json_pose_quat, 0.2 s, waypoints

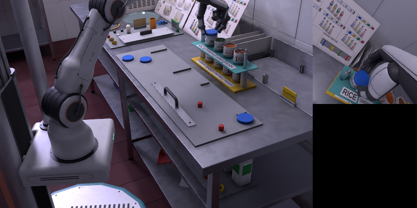R 626 530 169, 0 0 -100, 93 38 0, 52, tips 20 28 176, 33 100 178, 9 101 177, -14 60 81, -31 59 74. Camera 378 -976 722, -1 85 -53, 100 -2 -5
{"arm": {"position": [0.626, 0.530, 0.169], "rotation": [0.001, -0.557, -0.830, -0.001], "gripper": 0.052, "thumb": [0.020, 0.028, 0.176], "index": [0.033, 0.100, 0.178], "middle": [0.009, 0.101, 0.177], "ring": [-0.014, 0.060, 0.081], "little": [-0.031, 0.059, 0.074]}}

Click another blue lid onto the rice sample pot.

{"arm": {"position": [0.629, 0.532, 0.162], "gripper": 0.037, "thumb": [0.021, 0.038, 0.175], "index": [0.033, 0.098, 0.177], "middle": [0.008, 0.096, 0.176], "ring": [-0.014, 0.061, 0.080]}}
